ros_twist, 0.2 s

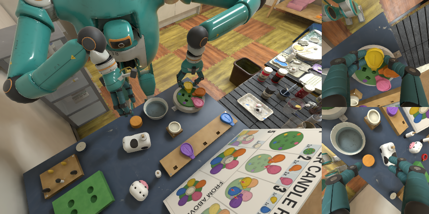R 410 -10 134, 35 21 -91, 92 -27 29, 61, tips 0 -40 146, 12 38 147, -12 38 147. L 293 267 49, -1 0 -100, 20 98 0, 37, tips 0 27 145, 12 -27 146, -12 -27 146. Base. Camera 732 45 568, -55 10 -83, 23 97 -4

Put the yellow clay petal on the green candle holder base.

right_twist: {linear: {x: 0.000, y: 0.000, z: 0.000}, angular: {x: 0.00, y: 0.00, z: 0.00}}
right_gripper: {position: 0.061}
right_thumb: {thumb_x: 0.000, thumb_y: 0.000, thumb_z: 0.000}
right_index: {index_x: 0.000, index_y: 0.000, index_z: 0.000}
right_middle: {middle_x: 0.000, middle_y: 0.000, middle_z: 0.000}
left_twist: {linear: {x: 0.000, y: 0.000, z: -0.012}, angular: {x: 0.00, y: 0.00, z: 0.00}}
left_gripper: {position: 0.022}
left_thumb: {thumb_x: 0.000, thumb_y: 0.000, thumb_z: 0.000}
left_index: {index_x: 0.000, index_y: 0.000, index_z: 0.000}
left_middle: {middle_x: 0.000, middle_y: 0.000, middle_z: 0.000}
cmd_vel: {linear: {x: 0.000, y: 0.000}, angular: {z: 0.00}}
